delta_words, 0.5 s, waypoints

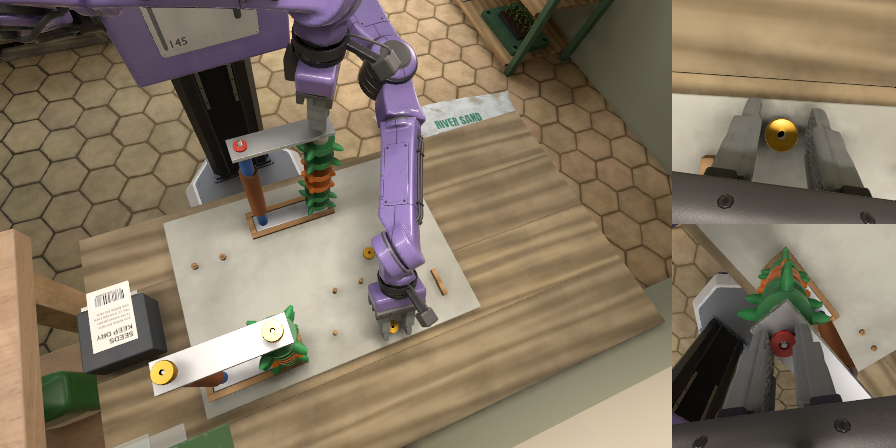R 0 459 387, 0 100 0, -15 0 -99, 19. L 162 744 103, 13 87 -48, -97 0 -26, 36. Base. Camera 786, 5 91 40, 100 -6 0

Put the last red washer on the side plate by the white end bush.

R down 13 close 19 L down 7 tipaway 0 B500500500
